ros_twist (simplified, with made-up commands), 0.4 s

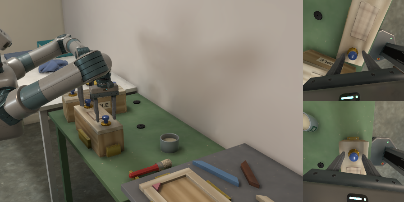R 495 -188 173, 0 0 -100, -100 9 0, 69. L 477 62 172, 0 0 -100, -86 -51 0, 70. Base. Camera 1 -1757 912, 39 84 -37, 90 -43 -2

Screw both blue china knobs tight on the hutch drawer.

right_twist: {linear: {x: 0.001, y: -0.006, z: 0.059}, angular: {x: 0.00, y: 0.00, z: 0.23}}
right_gripper: {position: 0.069}
left_twist: {linear: {x: 0.001, y: 0.007, z: 0.060}, angular: {x: 0.00, y: 0.00, z: 0.21}}
left_gripper: {position: 0.070}
cmd_vel: {linear: {x: 0.000, y: 0.000}, angular: {z: 0.000}}
